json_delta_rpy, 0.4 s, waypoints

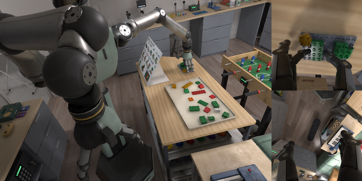R 631 -262 1284, 0 0 -100, 0 100 0, 126, tips 0 -75 145, 23 74 147, 0 74 147, -23 74 147. L 149 804 830, 0 -1 -100, -83 56 0, 32, tips 0 26 144, 23 -79 145, 0 -24 145, -23 -81 144. Base. Camera 870 -324 1631, -65 47 -60, 68 71 -17

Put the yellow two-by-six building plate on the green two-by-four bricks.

{"right": {"position": {"x": 0.0, "y": -0.1, "z": -0.1}, "rotation": {"roll": 0.1, "pitch": -0.1, "yaw": 0.0}}, "left": {"position": {"x": 0.5, "y": -0.3, "z": 20.8}, "rotation": {"roll": 0.0, "pitch": 0.1, "yaw": -0.4}, "grip": 0.30, "thumb": {"thumb_x": 0.0, "thumb_y": 2.7, "thumb_z": 1.0}, "index": {"index_x": 0.0, "index_y": -17.5, "index_z": -11.3}, "middle": {"middle_x": 0.0, "middle_y": -3.0, "middle_z": 1.1}, "ring": {"ring_x": 0.0, "ring_y": -12.5, "ring_z": -8.3}}}
